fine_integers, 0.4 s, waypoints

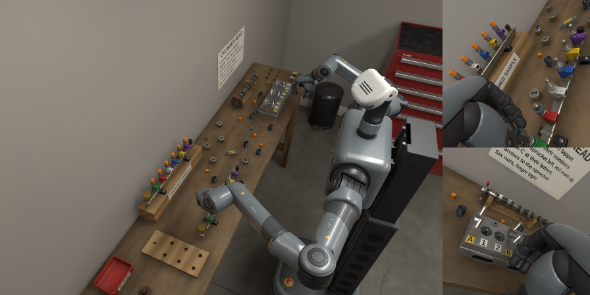R 342 -523 160, 1 1 -100, 92 -40 0, 36, tips 17 21 123, 26 73 125, 6 73 124, -13 40 66. L 519 295 134, 0 0 -100, -77 64 0, 8, tips 17 -33 124, 24 -57 124, 6 -58 124, -13 -42 57. Base. Camera 211 963 1194, 26 -66 -71, -93 -36 0
34155,-52260,16017,-26204,-17174,-195,3622,1662,2055,12341,2591,7312,12472,560,7341,12441,-1310,4015,6647,51891,29455,13416,13288,-28461,1,811,1658,-3288,12371,2443,-5734,12430,560,-5763,12439,-1348,-4209,5697,0,0,0

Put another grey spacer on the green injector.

34182,-52238,16013,-26204,-17175,-186,3626,1652,2000,12345,2572,7248,12467,560,7492,12449,-1318,4014,6657,52814,29604,12781,13407,-28441,15,53,1940,-5384,11638,2344,-4747,12135,560,-4869,12025,-1322,-4079,5837,-2,0,4
